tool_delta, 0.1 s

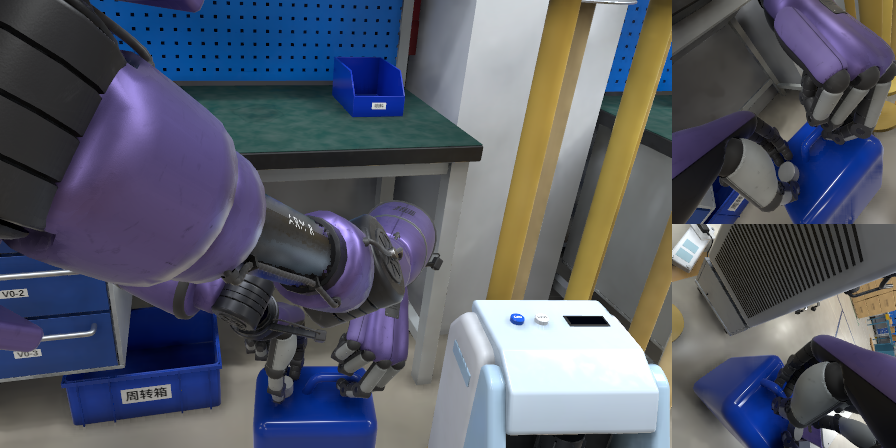R 77 842 941, -47 87 15, 17 26 -95, 13, tips 26 61 217, 41 103 219, 10 99 218, -17 75 98, -39 73 89. L -63 859 935, 3 100 -3, -18 -2 -98, 48, tips 26 -45 217, 42 -119 220, 11 -119 219, -18 -70 115, -38 -68 104. Camera 1249, 3 46 89, 100 -6 0

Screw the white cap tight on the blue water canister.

R500501503500501499487t502532488i497480492m500491497r499500500l501500500 L499503501503497486475t500489500i500512500m500512500r500500500l501500500
